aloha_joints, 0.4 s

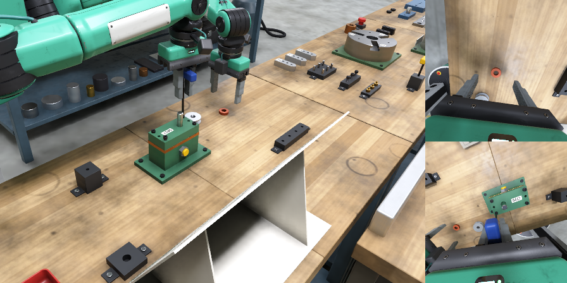R joints 102 -12 -86 58 -81 97 -86, 591 198 167, 0 0 -100, -39 -92 0, 17. L joints 116 59 -120 94 102 -81 -73, 604 419 67, 0 0 -100, 97 -23 0, 80. Torso joints 534. Camera 985 -468 580, -34 74 -58, 88 46 7
[2.019, 1.033, -2.101, 1.639, 1.782, -1.415, -1.277, 0.73, 1.780, -0.215, -1.495, 1.006, -1.419, 1.700, -1.502, 0.16, 0.534]

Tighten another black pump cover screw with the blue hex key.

[2.019, 1.033, -2.101, 1.639, 1.782, -1.415, -1.277, 0.73, 1.765, -0.220, -1.471, 1.002, -1.448, 1.722, -2.376, 0.00, 0.534]
